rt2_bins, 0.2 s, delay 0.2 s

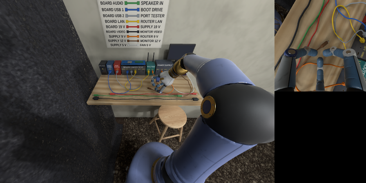R 485 31 35, 25 48 -84, 96 -2 27, 17, tips 0 -17 132, 14 8 132, -14 8 133. Base. Head 0 44. Camera 22 151 440, 72 0 -69, 0 -100 0

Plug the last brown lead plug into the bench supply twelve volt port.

0 131 133 120 128 128 127 224 128 128 128 128 128 128 128 128 128 128 128 128 128 128
